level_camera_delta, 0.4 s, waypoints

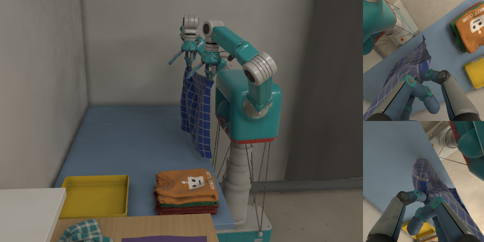R 51 366 1630, 0 100 0, 31 0 -95, 0, tips 0 -3 120, -17 0 79, 0 9 123, -98 0 106. L 136 363 1357, 0 100 0, 31 0 -95, 0, tips 0 3 119, -17 0 79, 0 -9 123, -98 0 106. Base. Camera 786, 2 38 92, 100 -4 0

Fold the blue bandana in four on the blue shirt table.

R500500500500500500501t500503498i500500501m500492496r500500500 L500500500500500500500t500498499i500500500m500508496r500500500 B500500500
